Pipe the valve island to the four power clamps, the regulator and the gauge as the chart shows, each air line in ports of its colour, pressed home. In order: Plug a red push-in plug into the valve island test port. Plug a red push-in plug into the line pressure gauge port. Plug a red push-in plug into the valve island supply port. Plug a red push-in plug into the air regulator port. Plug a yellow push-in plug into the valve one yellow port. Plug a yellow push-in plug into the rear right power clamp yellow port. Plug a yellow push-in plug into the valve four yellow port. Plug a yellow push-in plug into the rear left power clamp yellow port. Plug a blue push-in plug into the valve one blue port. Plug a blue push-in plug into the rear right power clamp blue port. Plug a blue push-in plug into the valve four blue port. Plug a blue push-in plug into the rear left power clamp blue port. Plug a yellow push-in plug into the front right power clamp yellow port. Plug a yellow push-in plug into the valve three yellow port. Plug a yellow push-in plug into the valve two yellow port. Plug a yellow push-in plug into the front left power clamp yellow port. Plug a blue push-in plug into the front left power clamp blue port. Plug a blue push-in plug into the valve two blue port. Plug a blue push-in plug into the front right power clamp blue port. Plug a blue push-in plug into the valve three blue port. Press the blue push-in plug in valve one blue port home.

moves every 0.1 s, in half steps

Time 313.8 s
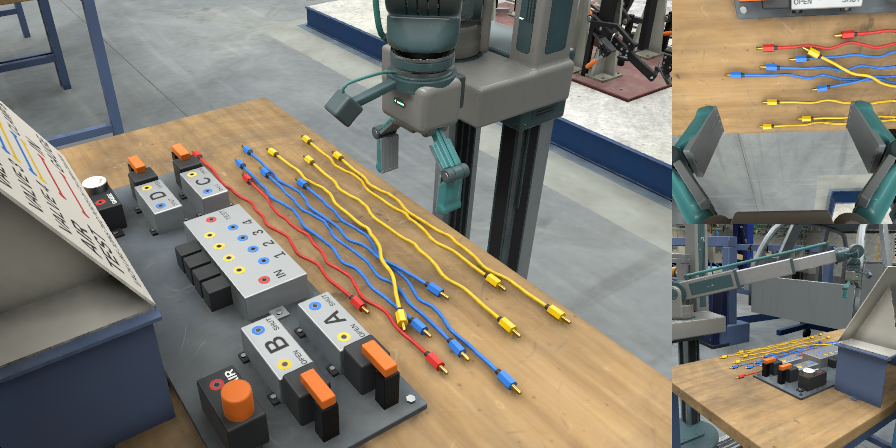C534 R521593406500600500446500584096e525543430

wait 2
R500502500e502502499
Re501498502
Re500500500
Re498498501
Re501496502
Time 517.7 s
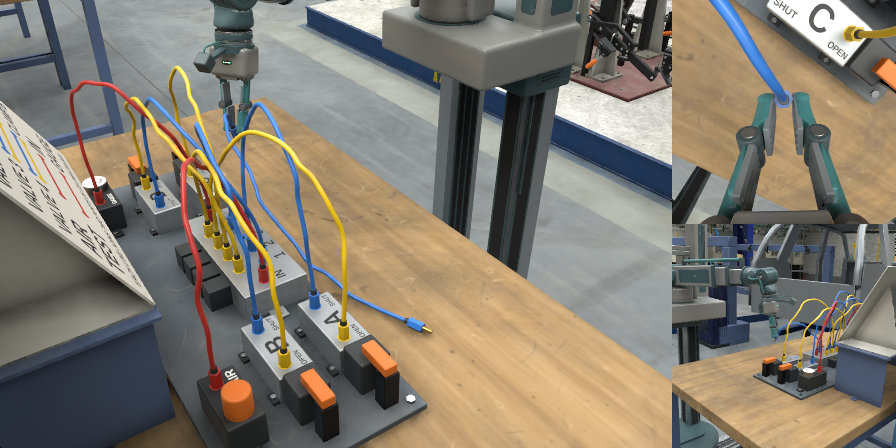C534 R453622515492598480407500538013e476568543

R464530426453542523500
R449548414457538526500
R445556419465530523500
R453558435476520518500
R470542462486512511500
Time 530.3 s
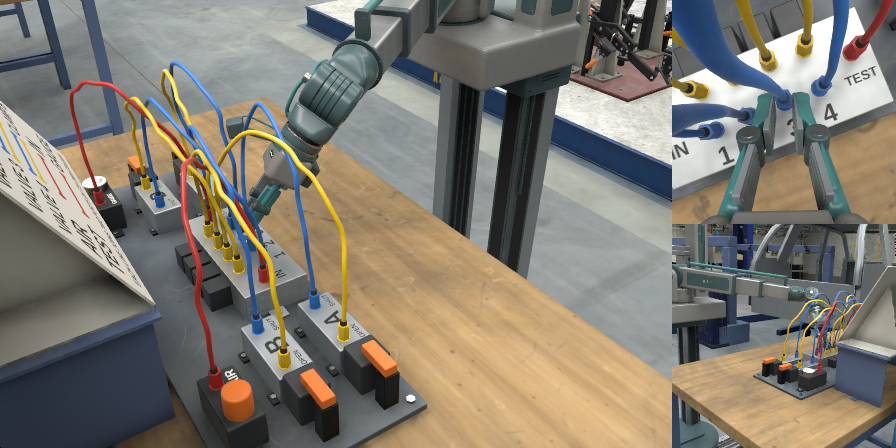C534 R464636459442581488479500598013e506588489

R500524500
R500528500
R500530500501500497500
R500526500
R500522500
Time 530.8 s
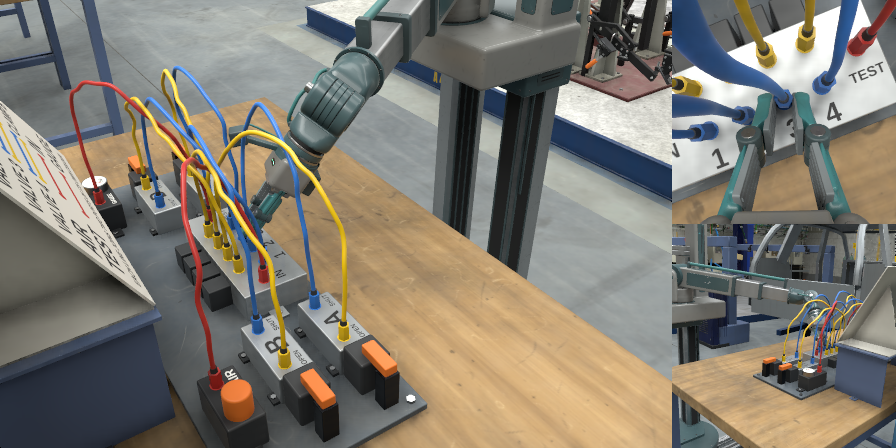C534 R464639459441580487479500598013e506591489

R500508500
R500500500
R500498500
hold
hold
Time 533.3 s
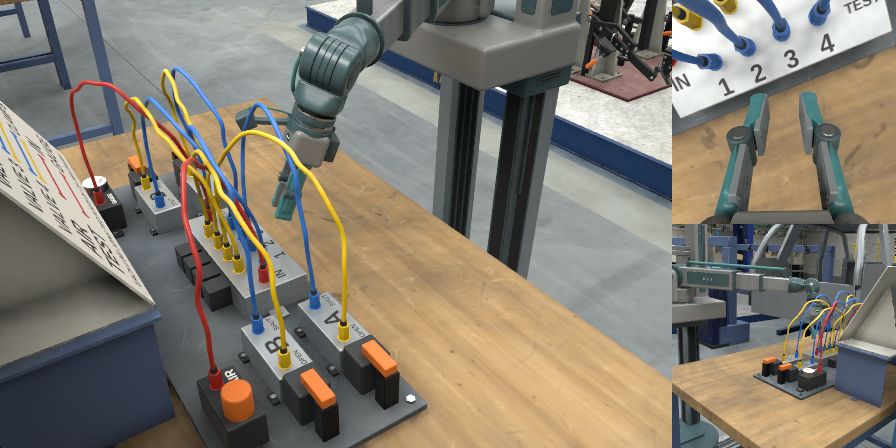C534 R478631462469595493479500598025e505577489

R556462513515498435540
R565446522513492446540
R568422535508484471540
R568402546498474504539
R565388553489468531500
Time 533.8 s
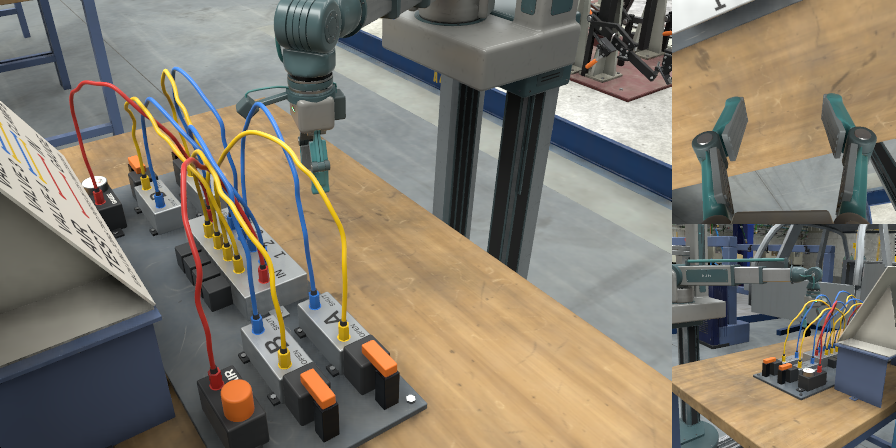C534 R491619467498600500471500596068e502564490

R564380558483466547500
R563378559477466553500
R560378559474466555500
R547400550477470546500
R528436532
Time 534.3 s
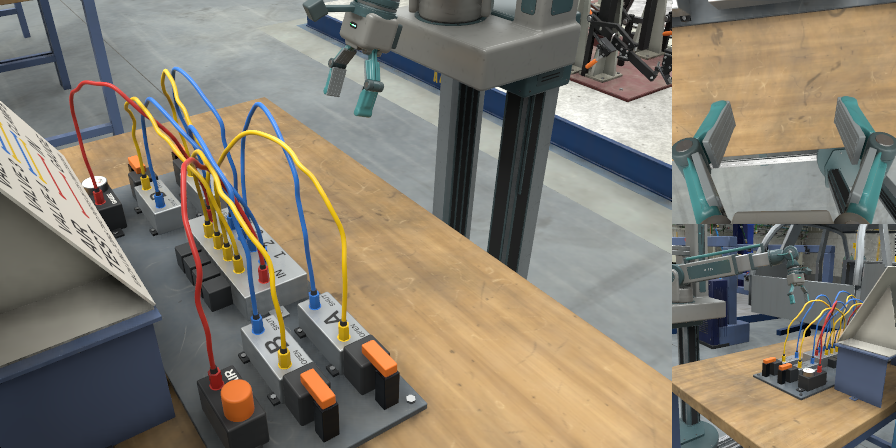C534 R503595479467593481450500586080e529548513

R511470514493490514500
hold
hold
hold
R490526480501502497460
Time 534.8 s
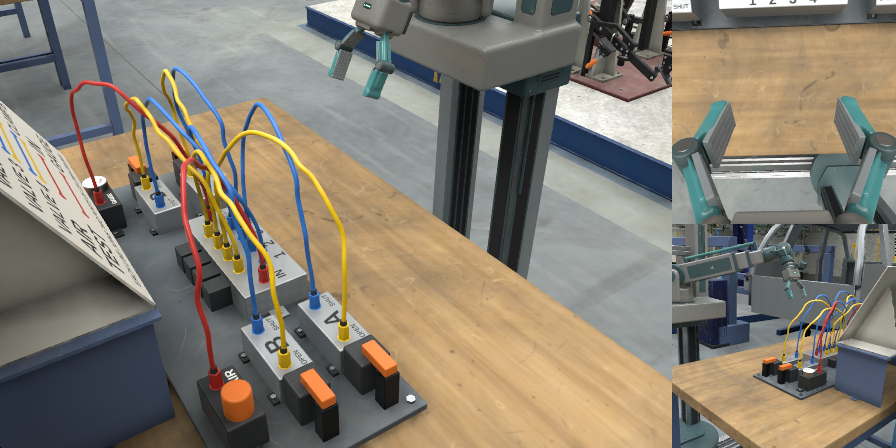C534 R505592481463590477446499584080e532547517

R479552461503502493460
R466578441505500492460
R461590430505500490460
R457602423507500488460
R455608420507500488471
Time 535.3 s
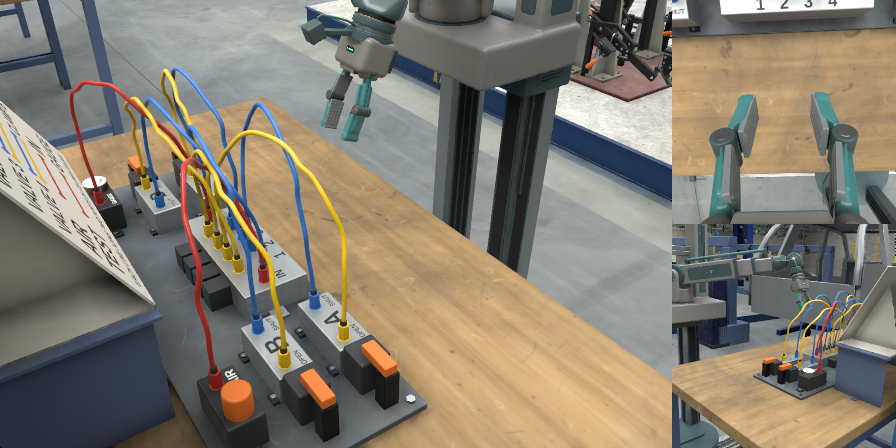C534 R500604471467592479446500584043e525557505

R448610417503500493500
R442604418498500501500
R430592426490500514500
R423578433485500524500
R425564444483500528500
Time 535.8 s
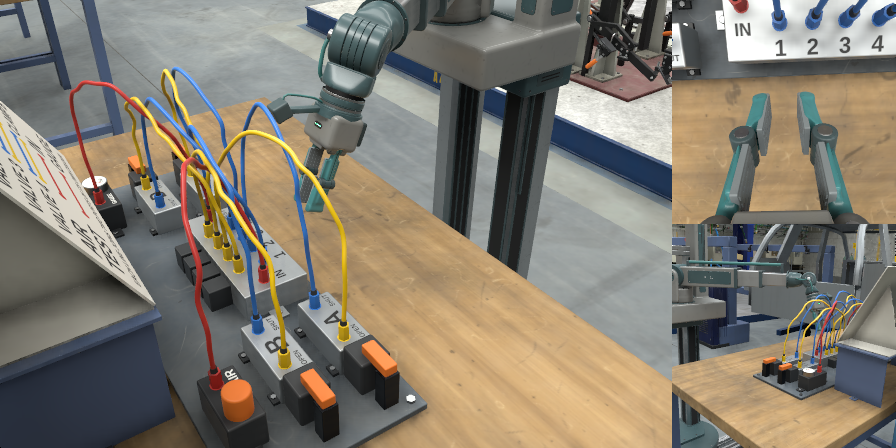C534 R486627454465591478447500585021e515575490

R436550456485500524500
R458532472489500517500
hold
R492504495
hold
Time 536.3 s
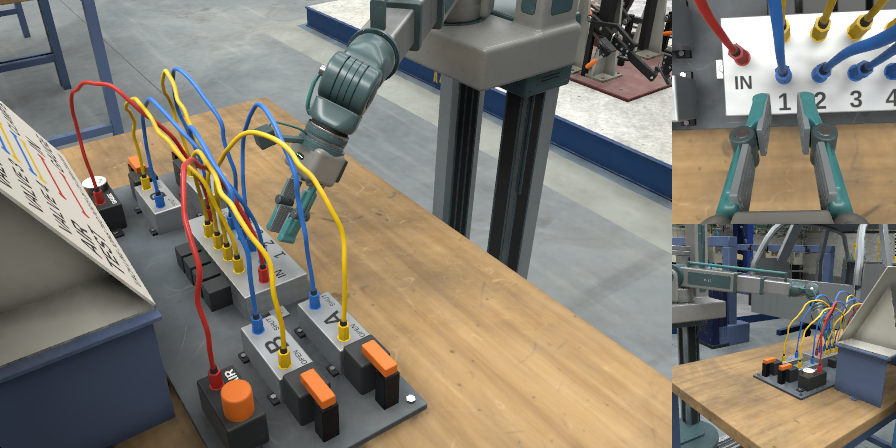C534 R478633448455585472447500585021e512584487

hold
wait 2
R495508496
R488516493
R481524489
R480528487
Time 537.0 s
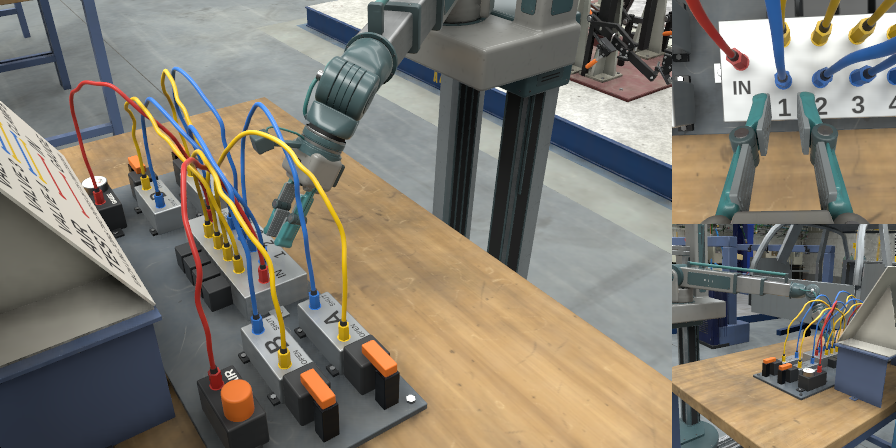C534 R476635447455585472447500585021e511585486

R480524487
R481520489
hold
hold
hold
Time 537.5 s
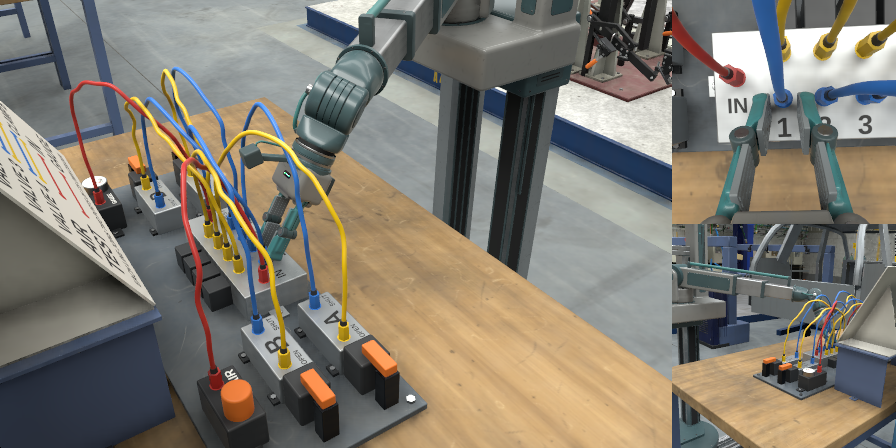C534 R473639445455585472447500585021e508588484

R500500500500500500478
hold
hold
hold
hold
hold
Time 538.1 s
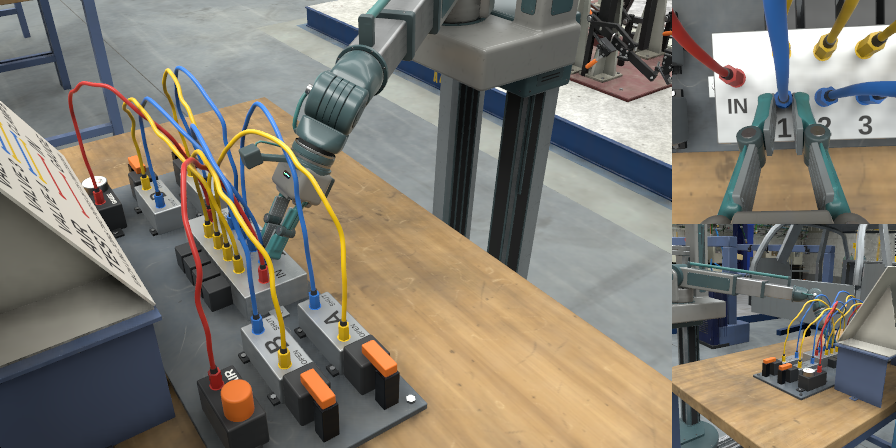C534 R473639445455585472447500585013e508589484

hold
hold
hold
hold
hold
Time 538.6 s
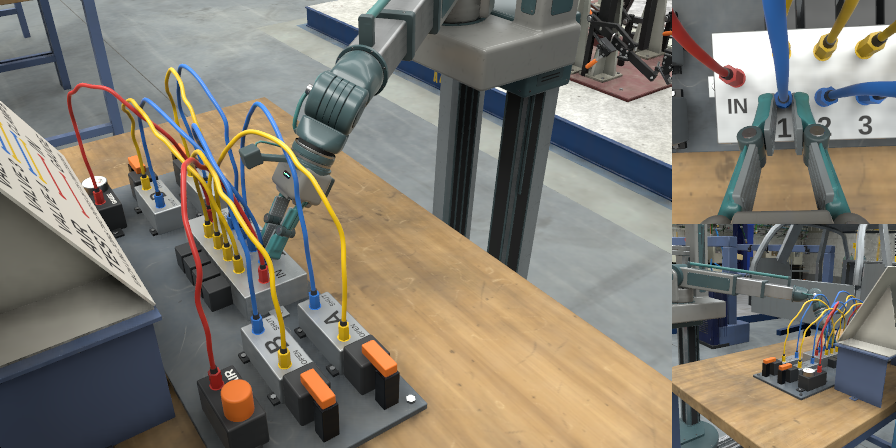C534 R473639445455585472447500585012e508589484

hold
R500508500501500497500
R499514498
R499516498
R499514498
R500506500
R500498500
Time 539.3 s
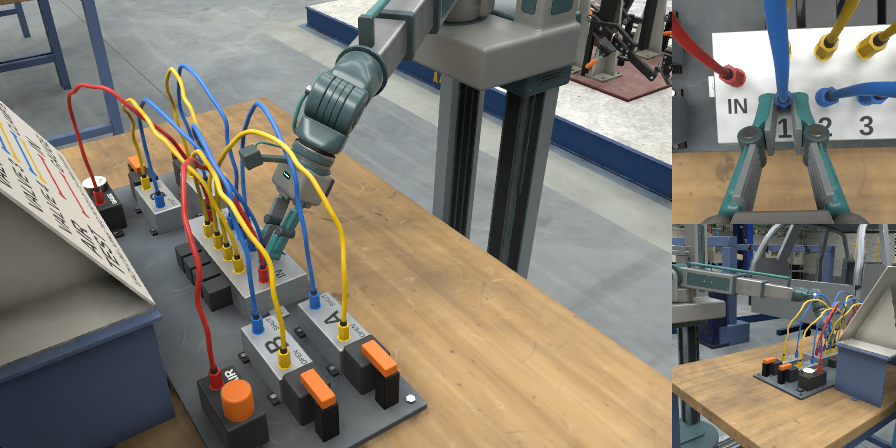C534 R473639445455585471447500584012e507589484

hold
hold
hold
R500498500500498500510
R500498500500498500508
hold
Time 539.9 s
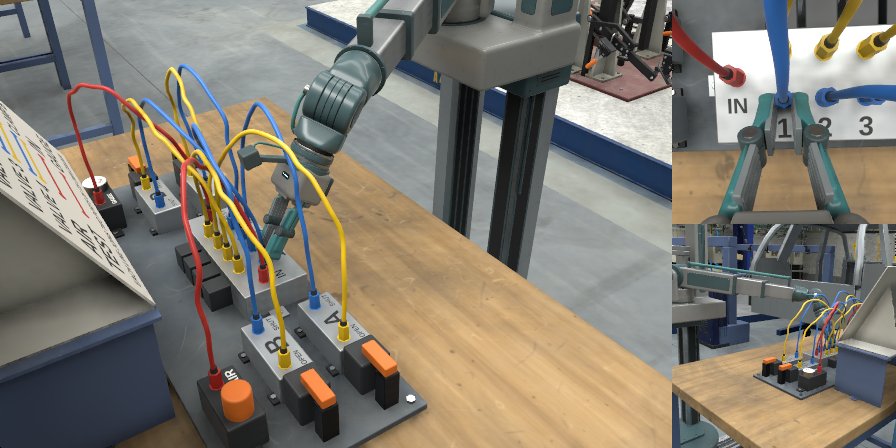C534 R473639445456585472446500584012e507588484

R500498500500500500500
hold
hold
hold
hold
R510494505502500499500
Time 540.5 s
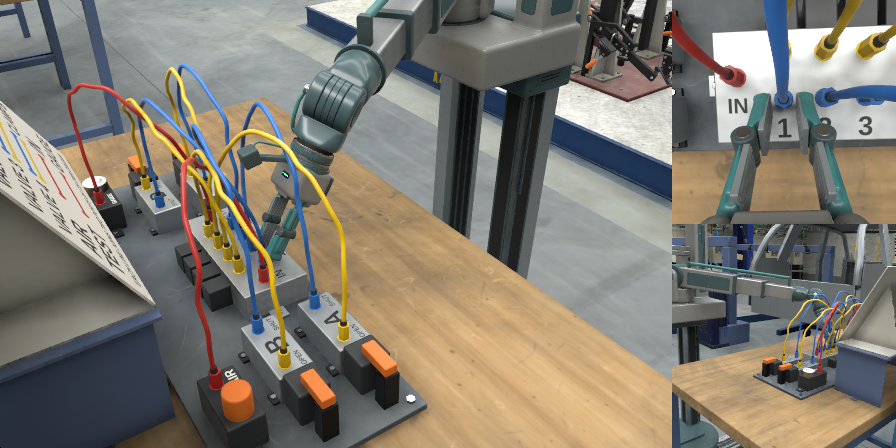C534 R473639445456585472446500584020e507588484

R527484516502500496500
R544472527508500487500
R553464534515500476500
R555464536524500463505
R553468534529500453500
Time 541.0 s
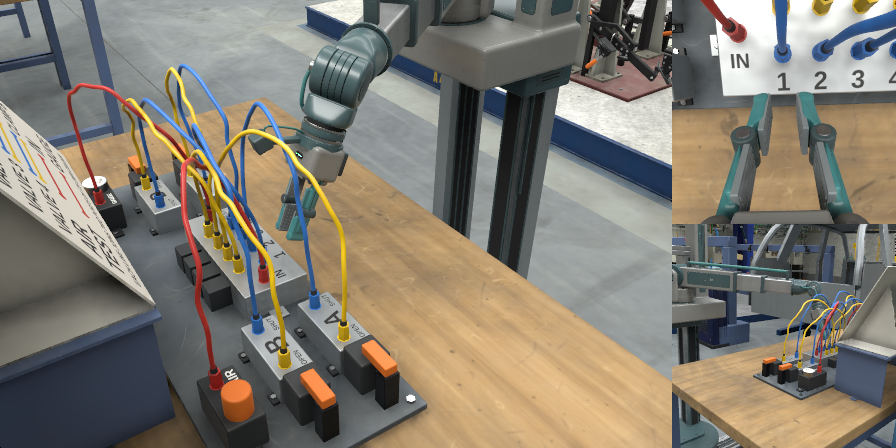C534 R482633451468593480446500584020e509581485

R548470530534500447500
R547470529537500443500
R549458535532500450540
R552436550522500464540
R551412564508500487540
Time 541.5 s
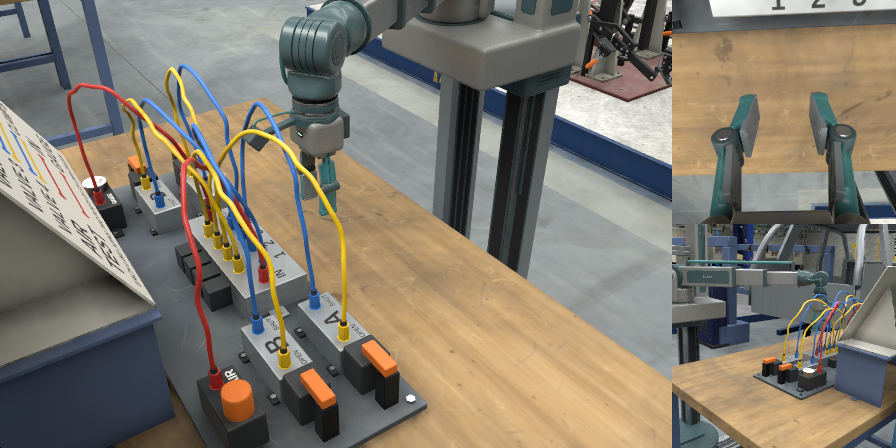C534 R492624458500600500446500584048e502570480

R548398574492500513538
R546390578480500532500
R541386578472500542500
R541384578470500546500
R540384579470500548500
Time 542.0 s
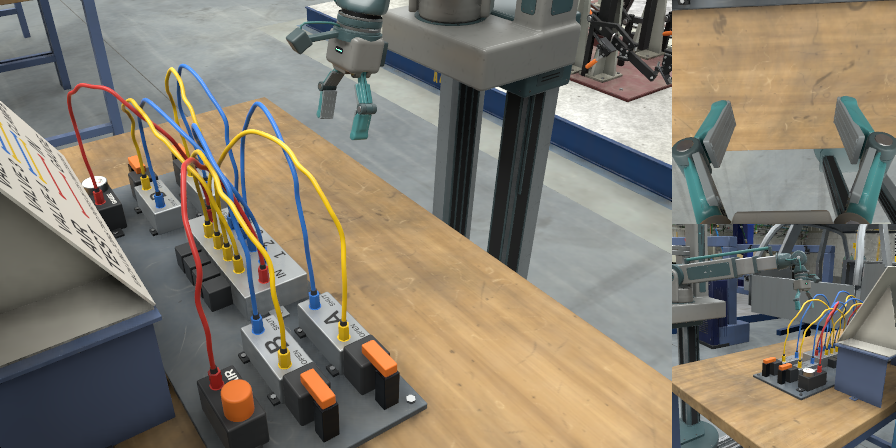C534 R501602474478596485446500584079e519553502

R533404565474500541500
R520438542484500527500
hold
hold
hold
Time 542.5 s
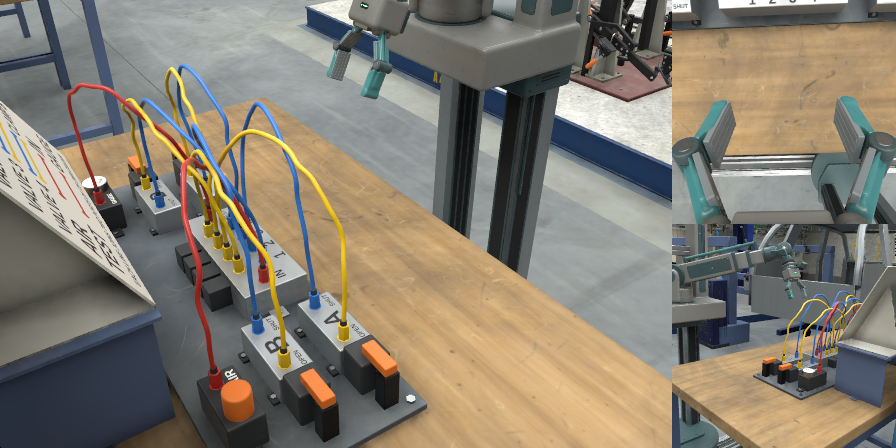C534 R504592481464590477446500584079e531547517

hold
hold
hold
hold
hold
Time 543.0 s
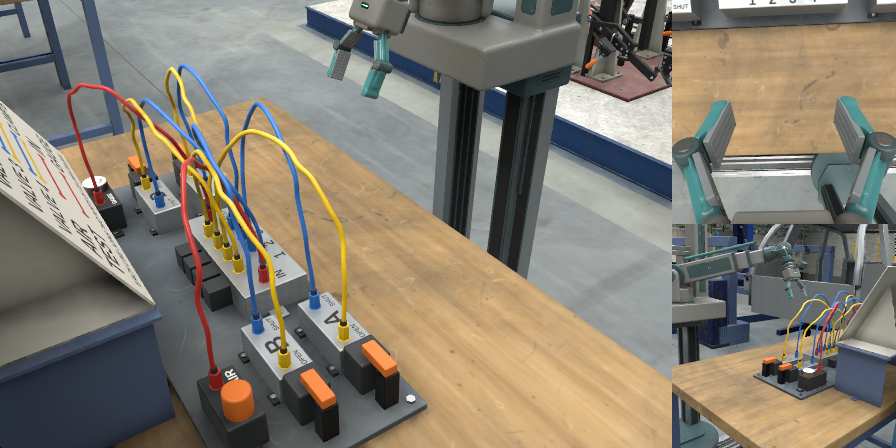C534 R504591481464590477446500584080e532546517

hold
hold
